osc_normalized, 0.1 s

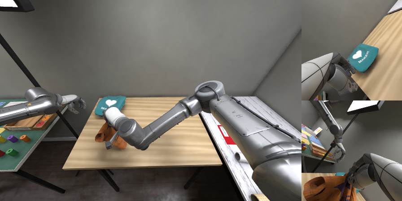R 522 209 222, 44 37 -82, 63 53 57, 0, tips 18 49 132, 25 62 135, 6 60 135, -12 56 132. L 662 451 163, 9 0 -100, -92 38 -8, 28, tips 15 -29 135, 25 -73 136, 7 -73 136, -12 -73 131. Base. Camera 141 1 676, 76 -2 -65, -3 -100 0

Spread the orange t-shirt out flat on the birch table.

[0.013, -0.021, 0.040, 0.000, 0.000, 0.000, 1.00, 0.000, 0.000, 0.000, 0.000, 0.000, 0.000, 0.000, 0.000, 0.000, 0.000, 0.000, 0.000, 0.000, 0.000, 0.000, 0.000, 0.000, 0.000, 0.46, 0.000, 0.000, 0.000, 0.000, 0.000, 0.000, 0.000, 0.000, 0.000, 0.000, 0.000, 0.000, 0.000, 0.000, 0.000]
